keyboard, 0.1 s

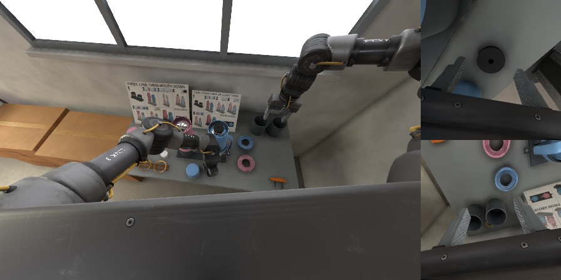R 294 509 405, 0 100 0, -98 0 19, 70. L 4 822 257, 0 100 0, 33 0 -95, 78. Base. Camera 874, 0 87 49, 100 0 0

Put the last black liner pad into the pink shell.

L> a1 f5 s1
